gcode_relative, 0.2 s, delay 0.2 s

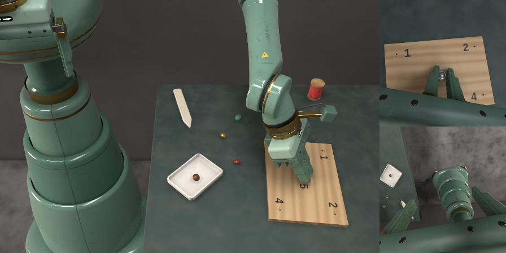R 282 47 287, 0 0 -100, 0 -100 0, 110. L 363 535 29, 27 42 -87, 83 -55 -1, 15. Camera 824 217 671, -70 11 -71, 16 99 0

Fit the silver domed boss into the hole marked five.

T2 G91 G1 X-0.7 Y0.2 Z-0.5 A0.0 B0.0 C0.0 S9.8
